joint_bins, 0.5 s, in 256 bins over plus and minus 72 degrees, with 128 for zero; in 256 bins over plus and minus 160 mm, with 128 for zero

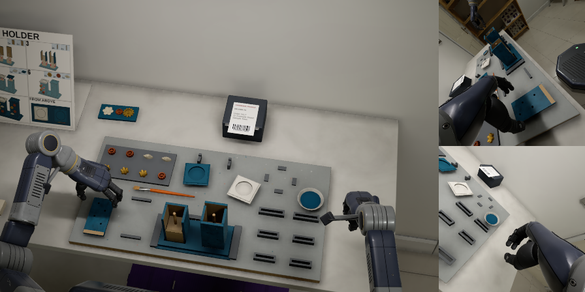R joints 73 96 -86 83 96 -57 -1, 552 -398 151, 0 0 -100, 98 18 0, 13, tips 15 33 125, 24 60 125, 6 61 125, -10 40 66, -21 39 59. L joints 41 68 -48 56 85 -104 -79, 548 269 79, 0 -1 -100, 0 100 -1, 75, tips 15 -1 124, 24 -92 125, 6 -92 125, -10 -40 66, -21 -39 60. Torso joints 487. Base. Camera -309 -246 1621, 57 12 -81, 18 -98 -2

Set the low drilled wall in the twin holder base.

128 128 128 128 128 128 128 35 128 128 128 128 128 128 128 128 128 128 128 128 128 128 128 128 128 128 127 128 128 127 202 128 128 128 128 128 128 128 128 128 128 128 128 128 128 128 128 128 128 128
